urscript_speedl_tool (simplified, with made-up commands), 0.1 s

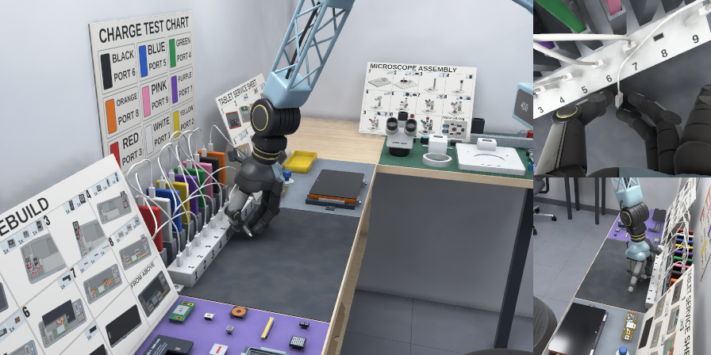R -42 540 1104, -23 97 13, 69 7 72, 24, tips 0 -27 176, 30 125 157, 0 21 178, -30 0 171. Base. Camera 574, 0 36 93, 100 -1 0

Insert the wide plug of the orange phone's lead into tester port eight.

speedl(in_tool([0.003, -0.012, 0.011, 0.00, 0.00, 0.00]), a=5)
rq_move(215)
set_thumb([0.000, 0.000, 0.000])
set_index([0.000, 0.000, 0.000])
set_middle([0.000, 0.000, 0.000])
set_ring([0.000, 0.000, 0.000])
set_base([0.000, 0.000, 0.00])
